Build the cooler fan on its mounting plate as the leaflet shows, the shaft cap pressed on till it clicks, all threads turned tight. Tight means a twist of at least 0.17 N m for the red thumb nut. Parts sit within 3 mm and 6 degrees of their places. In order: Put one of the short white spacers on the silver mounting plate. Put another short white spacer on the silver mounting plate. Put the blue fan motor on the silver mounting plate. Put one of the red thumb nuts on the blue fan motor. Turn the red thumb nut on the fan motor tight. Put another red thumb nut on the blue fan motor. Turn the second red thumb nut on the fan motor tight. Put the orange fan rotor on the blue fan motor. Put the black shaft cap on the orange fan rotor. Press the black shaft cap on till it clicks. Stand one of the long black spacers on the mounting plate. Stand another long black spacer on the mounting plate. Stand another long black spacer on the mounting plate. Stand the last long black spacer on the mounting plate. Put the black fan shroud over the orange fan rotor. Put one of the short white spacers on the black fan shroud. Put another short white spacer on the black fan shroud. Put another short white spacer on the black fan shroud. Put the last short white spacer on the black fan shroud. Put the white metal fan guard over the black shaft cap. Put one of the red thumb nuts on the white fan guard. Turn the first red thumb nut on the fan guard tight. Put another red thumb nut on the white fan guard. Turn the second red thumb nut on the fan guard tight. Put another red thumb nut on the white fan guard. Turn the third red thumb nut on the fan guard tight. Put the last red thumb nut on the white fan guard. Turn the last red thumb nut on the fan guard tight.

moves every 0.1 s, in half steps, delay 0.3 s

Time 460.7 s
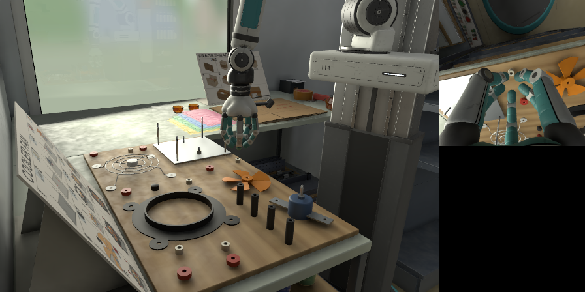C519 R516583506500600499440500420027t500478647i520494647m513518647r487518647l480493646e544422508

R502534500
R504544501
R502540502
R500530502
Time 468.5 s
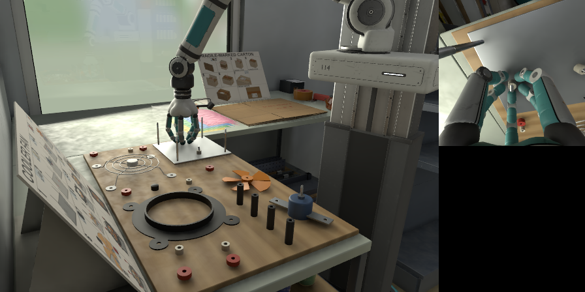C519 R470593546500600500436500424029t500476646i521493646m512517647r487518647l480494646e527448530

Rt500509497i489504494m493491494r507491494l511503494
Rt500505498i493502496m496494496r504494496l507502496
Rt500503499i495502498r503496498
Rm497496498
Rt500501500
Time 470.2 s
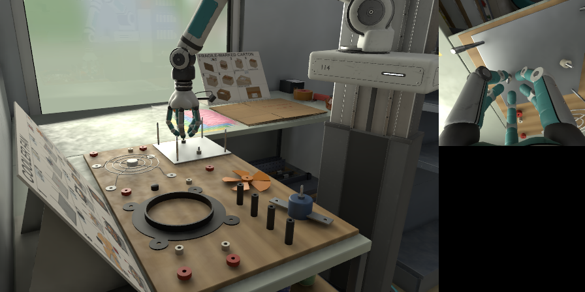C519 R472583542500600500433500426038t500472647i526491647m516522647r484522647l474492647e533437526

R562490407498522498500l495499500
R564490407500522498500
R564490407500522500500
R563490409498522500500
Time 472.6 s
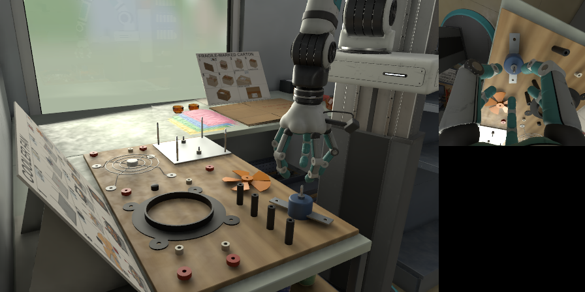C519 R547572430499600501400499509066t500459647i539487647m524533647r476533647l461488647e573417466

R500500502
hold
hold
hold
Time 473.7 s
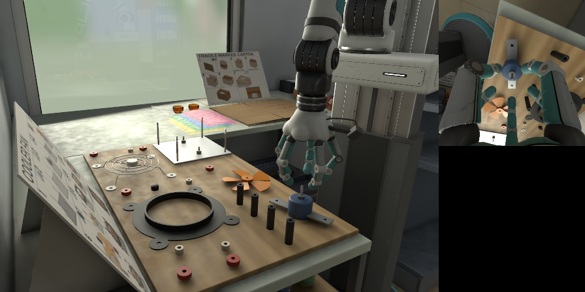C519 R548574428500600500400500510066t500459647i539487647m524533647r476533647l461488647e572419464

hold
R500504502
R500514502
R500530502
R499548504
R499554504
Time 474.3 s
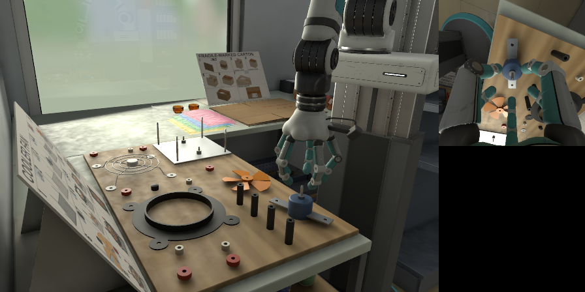C519 R548575428500600500400500510066t500459647i539487647m524533647r476533647l461488647e572419464

R498544502
R499532504
R501522504
R500514502
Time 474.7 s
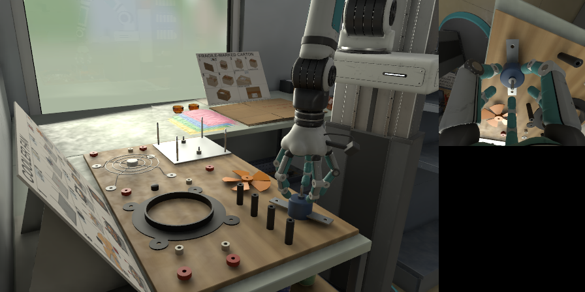C519 R548584428500600500400500510066t500459647i539487647m524533647r476533647l461488647e567426458

hold
hold
Rt500503500i498501500m499498500r502498500l502500500
Rt500506500i494502500m497496500r504495500l505502500
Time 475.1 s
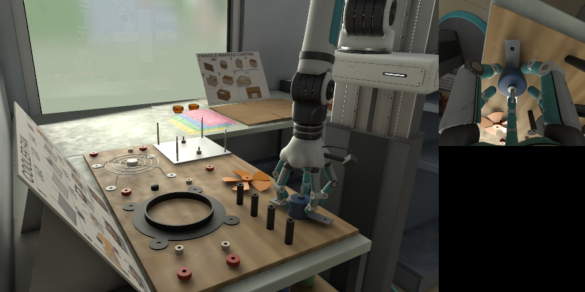C519 R547590428500600500400500510066t500459647i539487647m524533647r476533647l461488647e565430454

Rt500509500i491503500m495493500r505493500l508503500
Rt500506500m494491500r503495500l510503500
Rt500506500i494502500m497496500r503495500l505501500
Rt500502499i498501499m499499499r502498499
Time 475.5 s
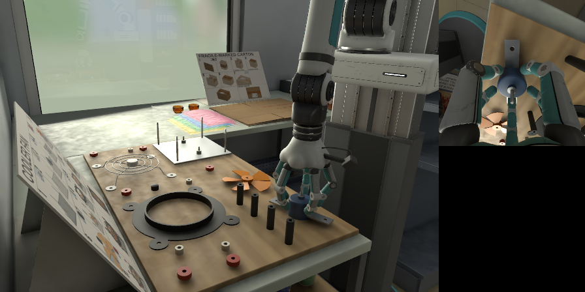C519 R547590428500600500400500510056t500465647i534489647m522530647r479529647l465489647e565430454

Rt500511495i485505493m491488494r509488494l514504494
Rt500521489i472509484m483476485r517477485l527509485
Rt500527486i463511477m478469478r522470478l535511478
Ri464511478m479470478
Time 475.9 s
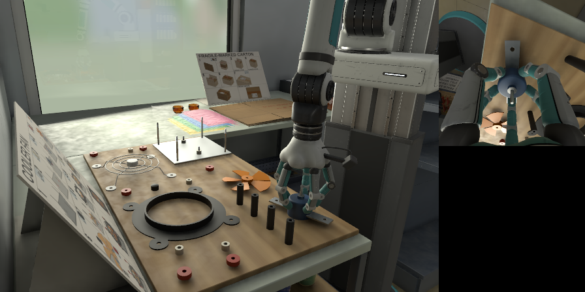C519 R547590428500600500400500510049t500468647i531490647m519527647r481526647l470490647e565430454

Rr521472479
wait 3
Rm481470478
hold
hold
R499484504
R494472513
R476470539500504500500
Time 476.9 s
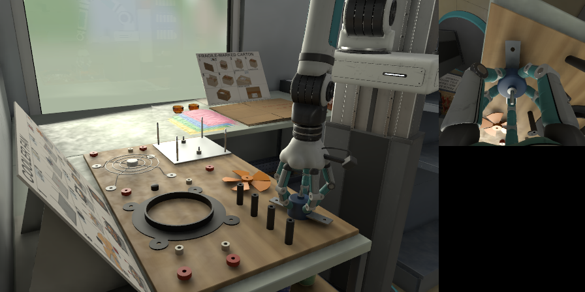C519 R547590428500600500400500510046t500469646i530490646m518526646r482524646l471491646e565430454

R459472564500506500500
R446478583500506500500
R441484590500508500500
R441488592500508500500m481469479r522473479
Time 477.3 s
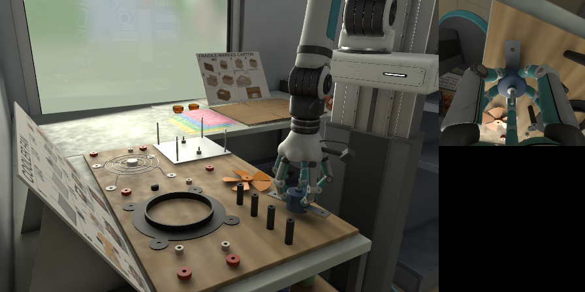C519 R544586433500600500401500512046t500469646i530490646m518526646r482524646l471491646e563426461

R441488592500508500500
R440488594500508500500
R440488594500508502500
R438488593502508502500
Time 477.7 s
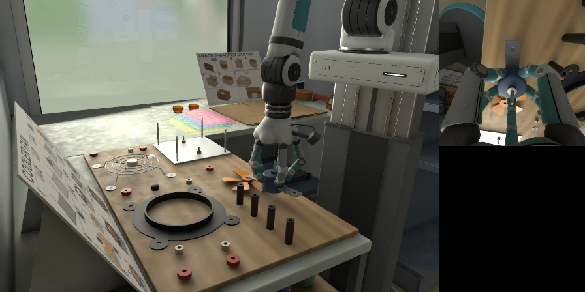C519 R533583449500600500401500516046t500469646i530490646m518526646r482525646l471491646e557423470

R438488593502508500500
R438488593502508500500
R441488592500508500500
R441488592500508500500
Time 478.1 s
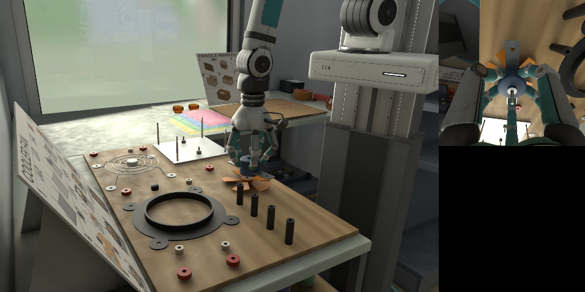C519 R518581471500600499403500523046t500469646i530490646m518525646r482525646l471491646e548422487

R439486591502508502500
R439486591502506502500
R441488592502506500500
R441488592502508500500
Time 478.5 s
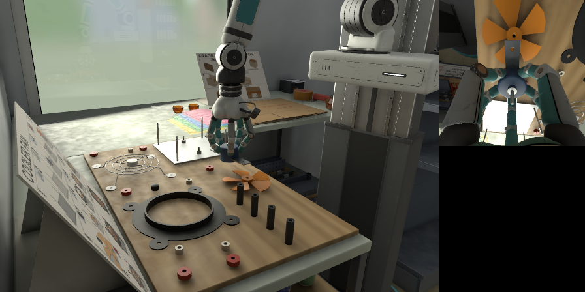C519 R505579491501600499404501529046t500469646i530490646m518525646r482525646l471491646e544423500

R441488592502508500500
R441488592500508500500m482469479r521472480
R443492590500508502500
R448500583502508502500
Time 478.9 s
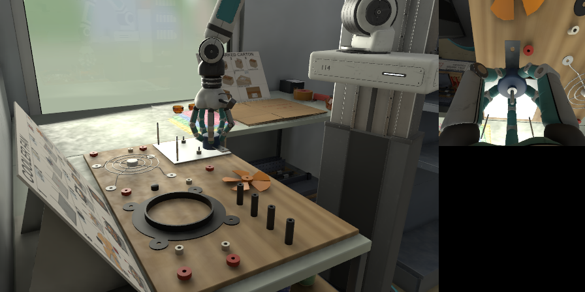C519 R494577508500600500406501533046t500469646i530490646m518525646r482525646l471491646e541424509

R457510568502506500500
R473516540
R489520517
R500516502
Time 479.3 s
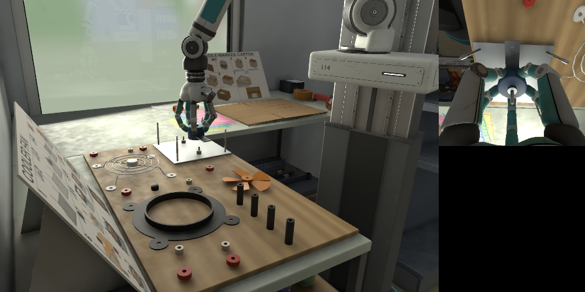C519 R480577529500600499408500539046t500469646i530490646m519525646r482525646l471491646e536431521

R504512499
hold
R502500500
hold
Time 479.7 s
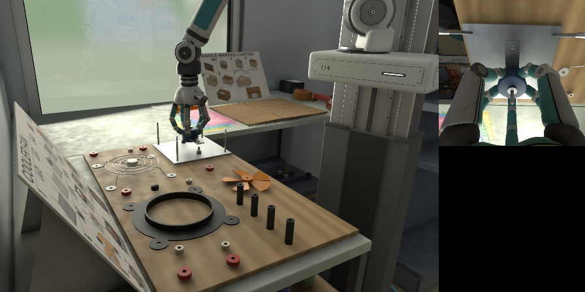C519 R477581532501600500408501540046t500469646i530490646m519525646r482525646l471491646e533435522

hold
hold
Ri465512478l534509479
R504496499
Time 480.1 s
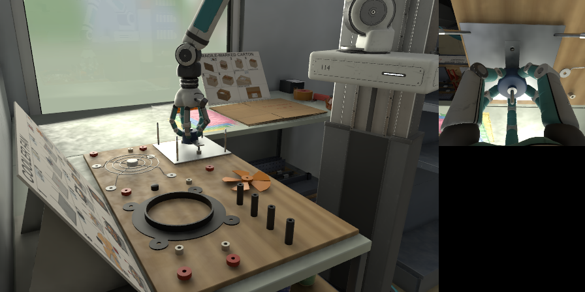C519 R477582532500600500408500540046t500469646i530490646m519525646r482525646l471491646e533435522

R507496497
hold
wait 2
R502498500500502502500
R502500500500504502500
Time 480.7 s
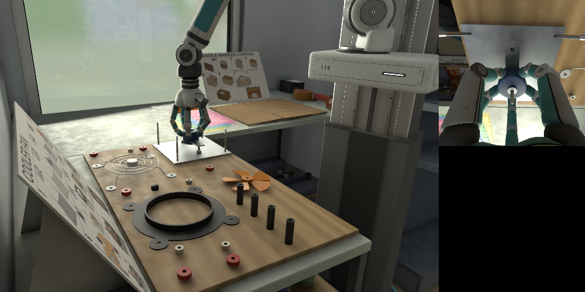C519 R477582532500600500408500540046t500469646i530490646m519525646r482525646l471491646e533435522

R504502501500504500500
R502504500
R502504500
R504504501
R504502501
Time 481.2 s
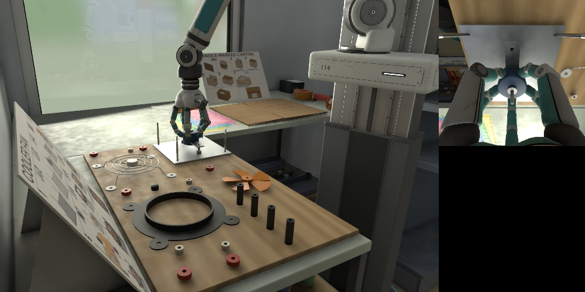C519 R477584532500600500409500542046t500469646i530490646m519525646r482525646l471491646e533436522

hold
R502496498
hold
hold
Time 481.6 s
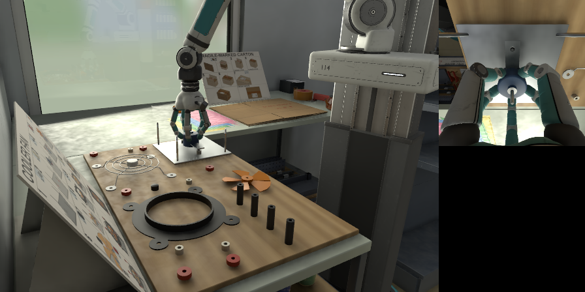C519 R477585532500600500409500542046t500469646i530490646m519525646r482525646l471491646e532436522

R504502501
R504506501
R502508498
R502506498t500520490i472510485m485475485r516479486l526507485
Rt500507497i490504496m495491496r506492496l510502496
Rt500499500i500500501m500500501r500500501l500500501
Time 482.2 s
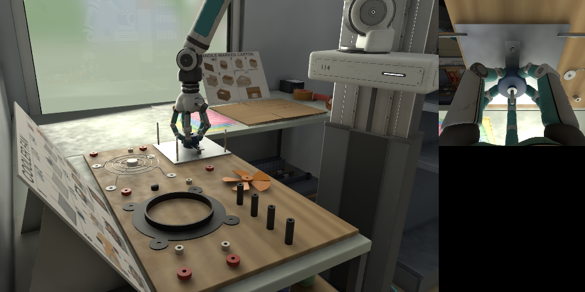C519 R477587532500600500409500542046t500469646i530490646m519525646r482525646l471491646e531438523

Ri500499500m501500500r500501500l499500500
Ri500500499m500500499
Rt500500499i500500499m500500499r500500499l500500499
Rt500497499i502499499m501501499r499501499l498499499
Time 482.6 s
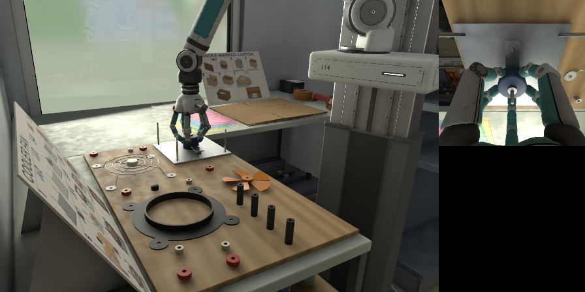C519 R477587532500600500409500542049t500467646i532489647m520527647r481526647l470490647e531438523

Rt500493500i506498500m504505500r496505500l493497500
Rt500492501i507498500m505506500r494507500l492497500
R502498500t500495501i505499501m503505501r496505501
Ri502500500m501502500l497499500
hold
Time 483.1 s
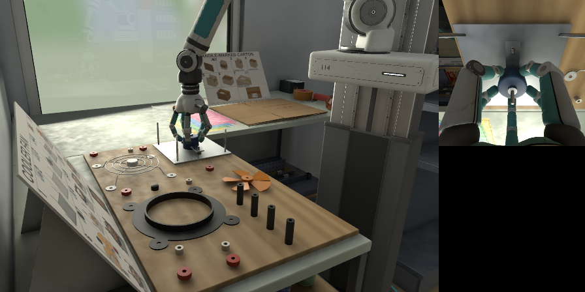C519 R477587532500600500409500542061t500461646i537488646m523531646r478531646l464488646e531438523

hold
R502488500
R502474500
R500452500500498500500
R494436499500496500500t500502500i499500500m500499500r502498500l501500500
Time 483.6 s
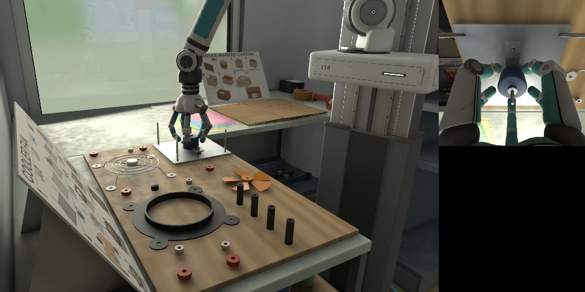C519 R477586532500600500409500542066t500459647i539488646m524533646r476533647l461488646e531438523

R474430498500486500500t500505500i495501500m497496500r504495500l504501500
R450436498500474500500t500509500i492502500m495494500r505493500l507502500
R436456498500468500500t500510500i490503500m494492500r506491500l510503500
R429480499500464500500t500511500i489504500m494491500l511503500
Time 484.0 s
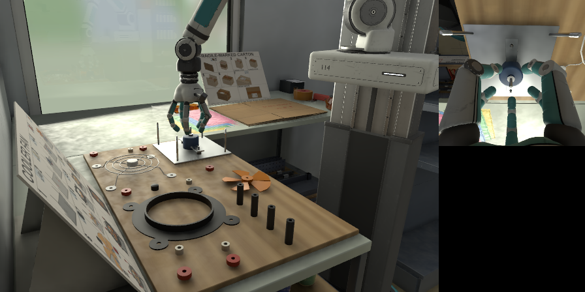C519 R476576532500600500408500539064t500460647i539488646m524533646r476532647l461488646e535433522

R429494499500464500500t500505500i495502500m498496500r504495500l509503500
R427496499500464500500t500504500i495502500m497496500r503496500l504501500
R430498497500464502500t500503499i496501499m498497499r503496498l503501499
R430500497500464502500t500510496i487504494m492489495r508489494l511504495
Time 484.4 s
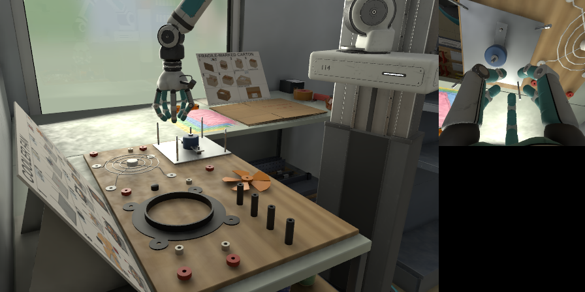C519 R462569532500600500401500516042t500472647i528491647m517524646r482524647l472491646e534433521

R432506497500464502500t500501500i499500500m499499500r501500500l501501500
R436516498500466502500t500498501
R454532499500476502500r497505503
R474542500500486500500r498502501
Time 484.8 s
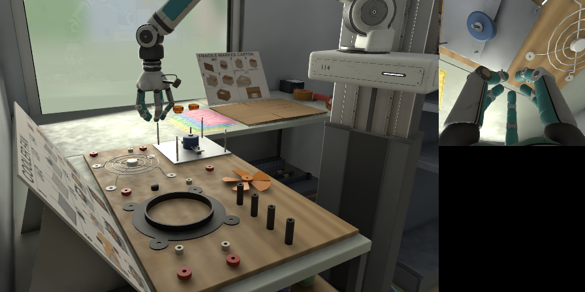C519 R444570531500600500401500486025t500479645i519494644m512517644r488516644l480494644e526446520

R492534501
R500520500
R502508500
hold
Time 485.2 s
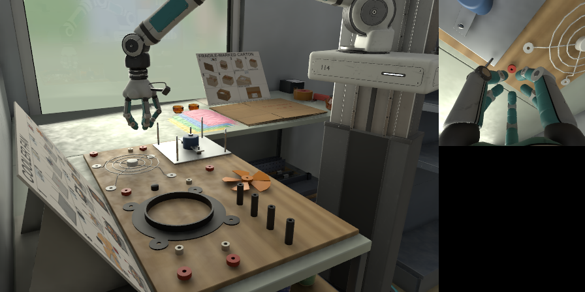C519 R437578530501600500404501473034t500475646i524492646m515521646r485520647l476493646e521458520

hold
hold
R502510500500498502500
R502524500500496502500
R504542499500492500500
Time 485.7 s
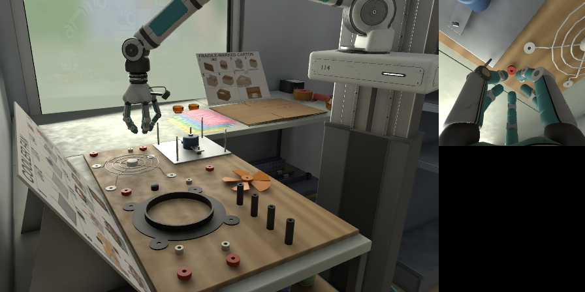C519 R437579531500600500404500473034t500475646i524492646m515521646r485521647l476493646e520458520

R502554498500490500500
R504554499500492500500
R502540500
R502526500
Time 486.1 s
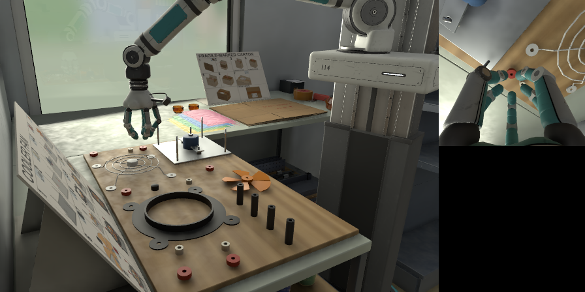C519 R437586530500600499405500469034t500475646i524492646m515521646r485521647l476493646e519462520

R502518500
R504510501
hold
hold
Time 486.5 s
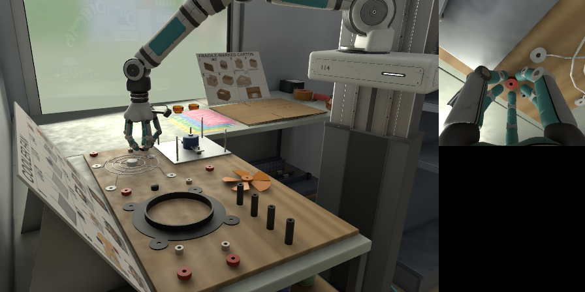C519 R437595530500600499406500467034t500475646i524492646m515521646r485521647l476493646e517470521

Rt500501500i499500500m500499500r501499500l501500500
Rt500505500i496502500m498497500r503496500l504501500
Rt500508500i492503500m495494500r505493500l507502500
Rt500508500i491503500m494492500l510503500
Ri495501500m497496500l504501500
Rt500501500i499500500m500499500r501499500l501500500
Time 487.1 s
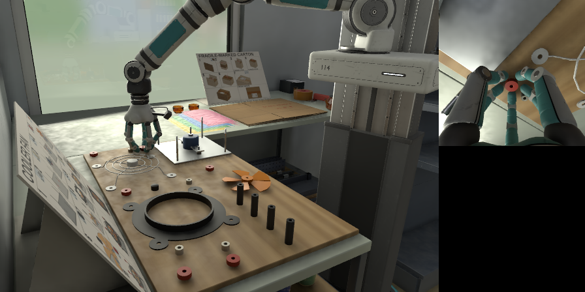C519 R437595530500600499406500467030t500478646i522493647m514519646r487519647l478493646e517470521

Rt500503498i495502497m497496497r504495497l505501497
Rt500507496i490503494m494492494r507491494l510503494
Rt500509495i487504493m492490493r508489493l512504493
hold
Ri489503494
hold
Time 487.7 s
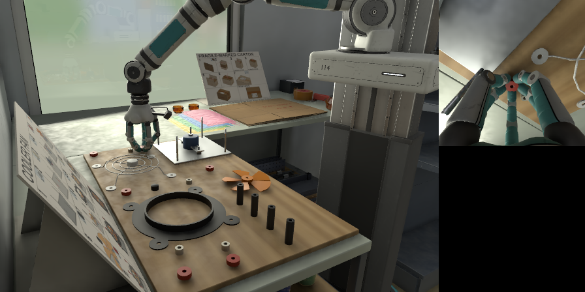C519 R437595530500600499406500467019t500483646i516495646m511514646r490515647l483494646e517470521

Rl510505494
R502496500
R502486500
R502470500
R502444498
R504422499500498500500
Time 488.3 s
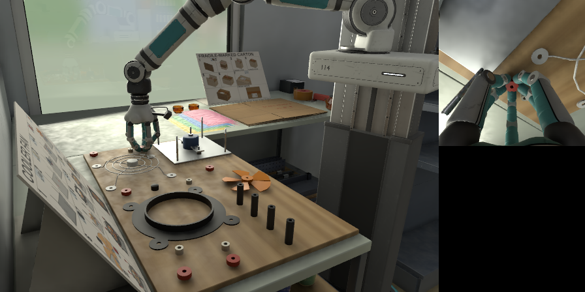C519 R437595530500600499406500467019t500483646i516495646m511514646r490515647l483494646e517470521

R508404503
R517400507500494500500
R542416519500484500500
R568444529500474500500
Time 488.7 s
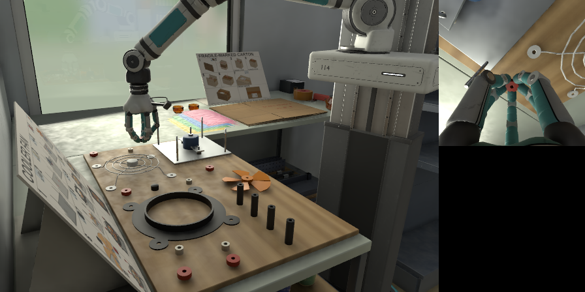C519 R437582530500600500406500466019t500483646i516495646m511514646r490515647l483494646e520458520

R585482536500468500500
R593512539500466500500
R593534539500464498500
R587544538500466498500
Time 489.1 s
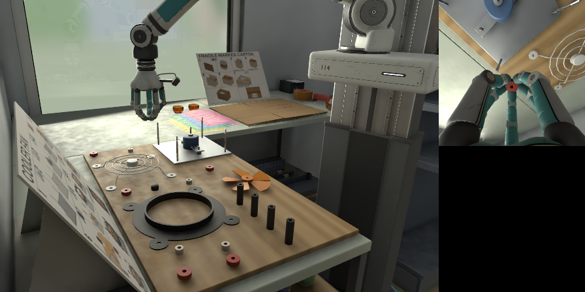C519 R447567535499600500411499454019t500483646i516495646m511514646r490515647l483494646e529442523

R570550529500474500500
R549552520500482500500
R527544510502490500500
R510532504
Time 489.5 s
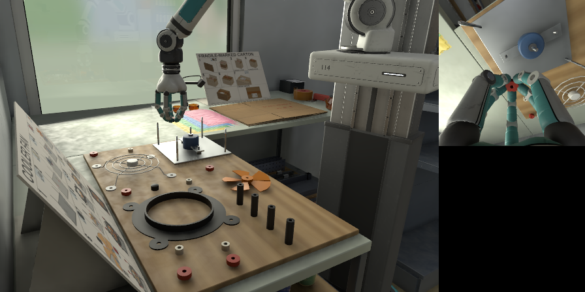C519 R463574543500600499424500435019t500483646i516495646m511514646r490515647l483494646e532438527

R502518498i489502494m492492495r507489493l510505495
R502512498
R502506498
R500500500500500500500
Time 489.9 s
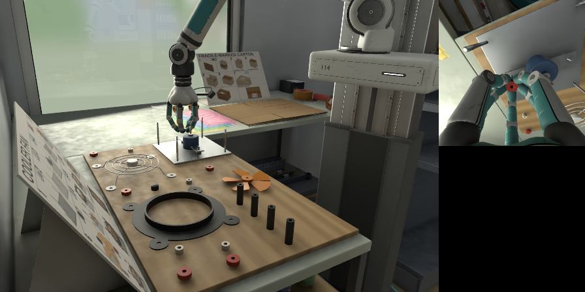C519 R470584546499600500430500429019t500483646i516495646m511515646r490515647l483494646e530441529

R502498500
hold
hold
hold
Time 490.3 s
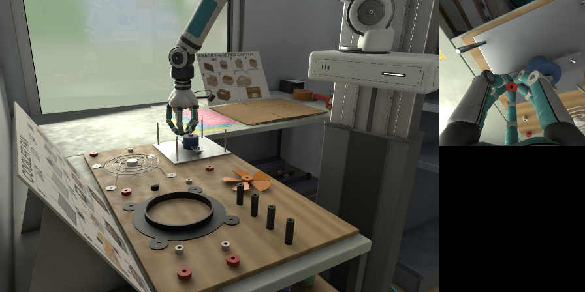C519 R470586546500600500430500429019t500483646i516495646m511515646r489514647l483494646e530442529

R502502498m492492494r508489493l510506494
R502506498
R502508500
R502508500
R502508500
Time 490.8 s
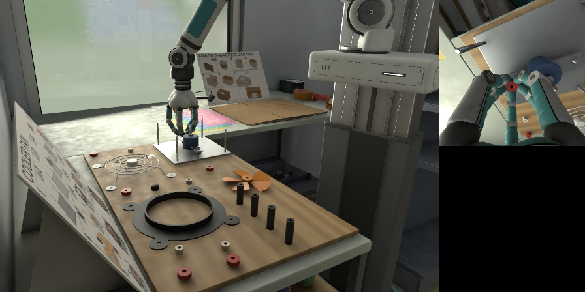C519 R470587545500600500430500429019t500483646i516495646m510515646r489514647l483495646e530443530

R502506498
hold
hold
Rt500506497i492501496m494494496r506492495l508505496
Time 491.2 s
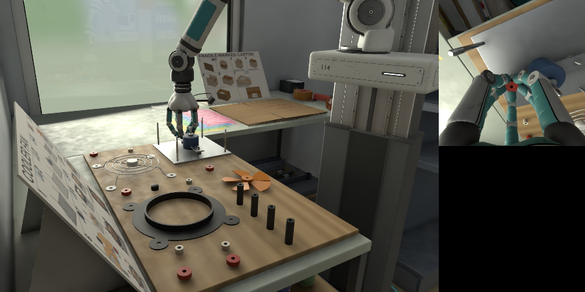C519 R470589546500600500430500429019t500483646i516495646m510515646r489514647l483495646e529444530

Rt500502499i497500499m498498499r502497499l503502499
Rt500499500i501500500m500501500r500501500l499500500
hold
Rm500501500r500501500
Rt500499500i501500500m501501500r499501500l499500500
Rt500497500i503499500m502502500r498502500l497499500
Rt500497499
Rm501501500
R502498500t500499500l500500499
R502496500i501500500l501500500
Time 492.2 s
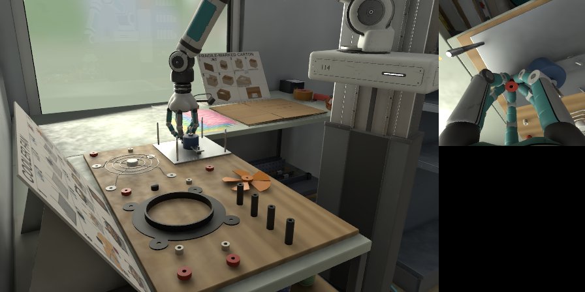C519 R470589545500600500430500429025t500480647i519494646m512517646r487517647l479493647e529444530

R502480500m500501500
R500468500500494500500t500501500i498500500m499499500r502498499
R502474500500458500500t500504500i495501500m497496500r504496499l504501500
R504490501500422500500t500504500r504496500l505502500
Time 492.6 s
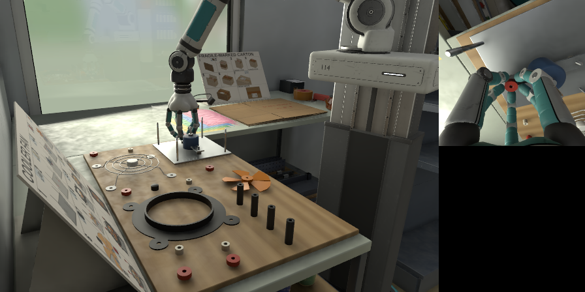C519 R470588545500600500430500429028t500478646i520494646m513517646r487518647l479493646e529444530

R502496500500404500500t500504500i495502500m497496500r503496500l505502500
R502498500500400500500t500504500m498496500r502497500l505502500
R502498498500398500500t500502499i496502498m498497498r502496498l504502498
R502498498500400500500t500509495i487504492m492489492r508489492l513504492
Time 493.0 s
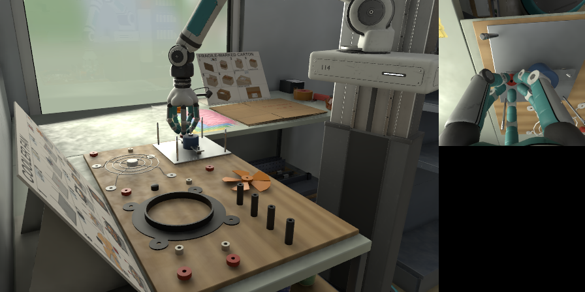C519 R469584546500600500470500405019t500482646i516495647m510514647r490514647l483494647e530441529

R502498498500400500500t500502500i499500500m499500500r500499500l501500500
R502498500500400502500t500505498i493502496m496494496r504494496l507502496
R502498500500400502500t500499500i500501500m500500501r500500501l500501500
R504500501500406500500t500499501i503499502m502502502r499502502l497500502
